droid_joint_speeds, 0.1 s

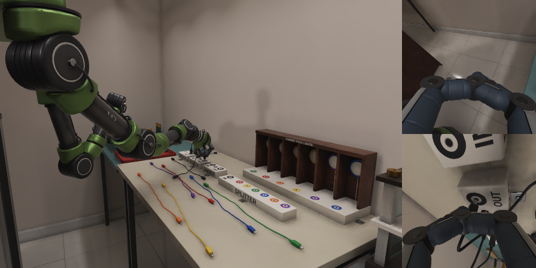R joints -38 45 50 137 40 80, 742 243 51, 41 41 -81, -91 27 -32, 0, tips 0 -8 144, 12 -22 97, -12 12 143. L joints 34 6 135 148 102 -57, 287 566 175, -54 62 -57, 84 37 -39, 0, tips 0 11 145, 12 21 98, -12 -25 146. Torso joints 552. Base. Camera 76 -893 419, 48 86 -19, 87 -49 0

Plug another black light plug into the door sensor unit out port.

[0.03, -0.01, -0.10, 0.04, -0.13, -0.04, 1.00, 0.000, 0.000, 0.000, 0.000, 0.000, 0.000, 0.000, 0.000, 0.000, -0.01, 0.00, -0.01, 0.00, 0.00, 0.00, 1.00, 0.000, 0.000, 0.000, 0.000, 0.000, 0.000, 0.000, 0.000, 0.000, 0.000, 0.000, 0.000, 0.00]
